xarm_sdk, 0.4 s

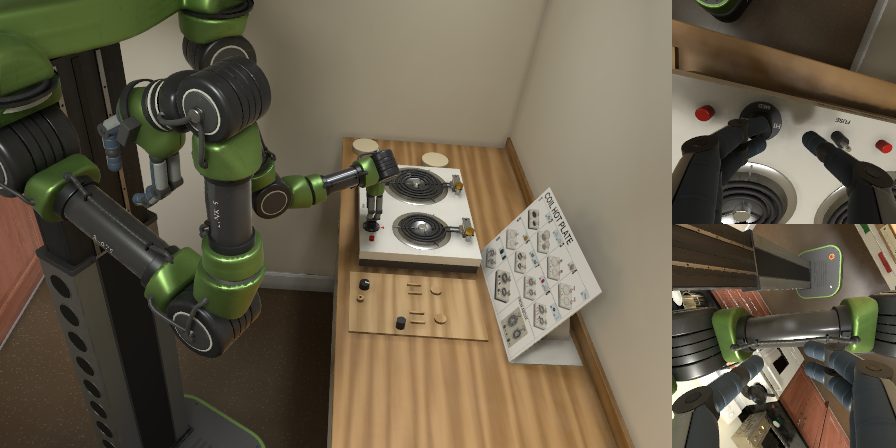R 302 -218 1596, -47 -1 -88, 88 0 -47, 40, tips 0 -29 145, 12 28 146, -12 28 146. L 242 674 973, -4 8 -100, -62 78 9, 34, tips 0 27 145, 12 -24 147, -12 -25 147. Base. Camera 849 -650 2049, -38 69 -62, 85 52 6
right.set_servo_cartesian([301.6, -218.1, 1596.4, -152.1, 0.4, 90.2])
right.set_gripper_position(269)
right.move_thumb(0.0, -29.1, 145.4)
right.move_index(11.5, 27.9, 146.3)
right.move_middle(-11.5, 27.9, 146.3)
left.set_servo_cartesian([241.8, 673.9, 973.4, 175.1, 0.8, -141.3])
left.set_gripper_position(232)
left.move_thumb(0.0, 27.0, 145.4)
left.move_index(11.5, -24.1, 147.0)
left.move_middle(-11.5, -24.7, 147.2)
base.move(0.0, 0.0, 0.0)

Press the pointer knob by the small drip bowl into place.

right.set_servo_cartesian([303.6, -212.0, 1597.5, -152.1, 0.6, 90.2])
right.set_gripper_position(271)
right.move_thumb(0.0, -28.7, 145.5)
right.move_index(11.5, 28.2, 146.4)
right.move_middle(-11.5, 28.2, 146.4)
left.set_servo_cartesian([256.8, 645.1, 987.0, 174.9, 0.3, -146.8])
left.set_gripper_position(319)
left.move_thumb(0.0, 26.5, 145.3)
left.move_index(11.5, -38.1, 151.0)
left.move_middle(-11.5, -36.7, 151.2)
